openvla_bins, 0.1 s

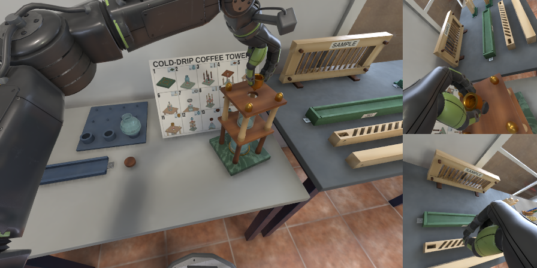R 490 -171 427, 0 66 75, 37 -70 62, 0, tips 14 41 123, 18 53 125, 7 44 68, -10 41 61, -22 40 55. L 146 -145 478, 1 66 75, -81 45 -38, 28, tips 15 -25 124, 24 -68 125, 6 -69 126, -10 -43 56, -22 -42 51. Base. Camera 1304, 0 -66 -75

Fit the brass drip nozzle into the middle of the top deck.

128 128 128 128 128 128 0 128 128 128 128 128 128 128 128 128 128 128 128 128 128 128 128 129 129 129 128 128 36 128 128 128 128 128 128 128 128 128 128 128 128 128 128 128 128 128 128
